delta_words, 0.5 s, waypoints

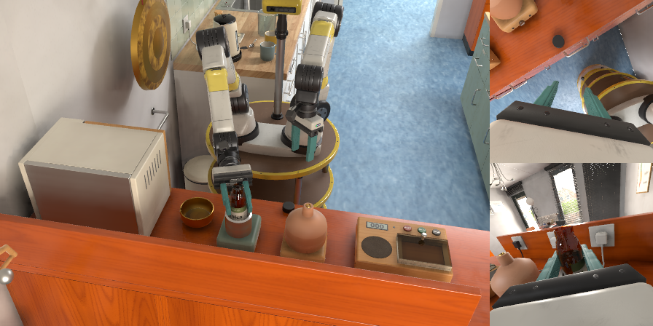R -11 919 1010, 17 14 -98, -99 0 -17, 47. L 188 925 1284, 0 100 0, -58 0 81, 60. Camera 1070, 0 60 80, 100 -1 0

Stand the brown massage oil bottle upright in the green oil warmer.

R down 11 near 1 tipaway 0 close 10 L right 0
